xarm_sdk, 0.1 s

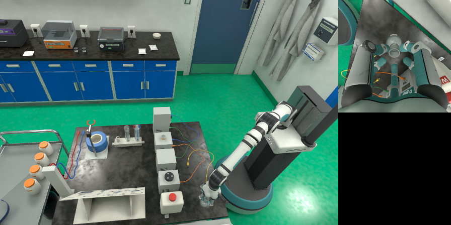R 643 401 119, 0 0 -100, 93 -36 0, 46, tips 0 -31 146, 30 -10 147, 18 25 147, -18 25 147, -29 -10 146. Base. Camera 1031 849 1330, -14 -69 -71, -99 12 8
arm.set_servo_cartesian([643.0, 401.3, 119.4, 179.9, -0.3, 68.7])
arm.set_gripper_position(247)
arm.move_thumb(0.0, -30.8, 146.3)
arm.move_index(29.6, -9.7, 147.2)
arm.move_middle(18.5, 24.9, 146.8)
arm.move_ring(-18.4, 24.9, 146.7)
arm.move_little(-29.1, -9.6, 146.3)
base.move(0.0, 0.0, 0.0)

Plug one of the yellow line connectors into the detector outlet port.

arm.set_servo_cartesian([658.8, 392.5, 148.3, 176.7, -1.0, 67.4])
arm.set_gripper_position(249)
arm.move_thumb(0.0, -31.0, 146.3)
arm.move_index(29.0, -9.4, 147.1)
arm.move_middle(18.3, 24.8, 146.9)
arm.move_ring(-18.3, 24.6, 146.8)
arm.move_little(-28.8, -9.8, 146.4)
base.move(0.0, 0.1, 0.0)
